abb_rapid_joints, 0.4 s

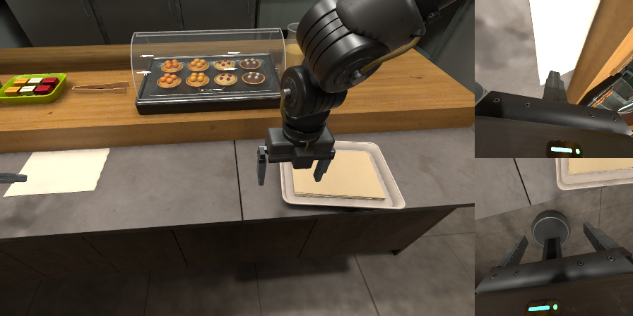R joints 136 10 -138 123 -36 20 -166, 435 -141 235, 0 0 -100, 0 -100 0, 110. L joints 48 67 -43 68 -59 9 -23, 595 564 99, 55 -34 -76, 77 -15 62, 0. Torso joints 765. Camera 129 -6 636, 67 -6 -74, -8 -100 0
T_ROB_R: MoveAbsJ [135.8,9.8,-138.1,123.4,-36.4,20.4,-166.4], vmax, fine, tool0;
T_ROB_R: g_MoveTo 110.0;
T_ROB_L: MoveAbsJ [47.5,66.8,-43.3,68.3,-58.7,8.6,-23.1], vmax, fine, tool0;
T_ROB_L: g_MoveTo 0.0;
Set_torso [764.8];

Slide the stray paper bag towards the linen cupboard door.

T_ROB_L: MoveAbsJ [61.3,52.6,-57.1,41.0,-58.7,14.3,-50.8], vmax, fine, tool0;
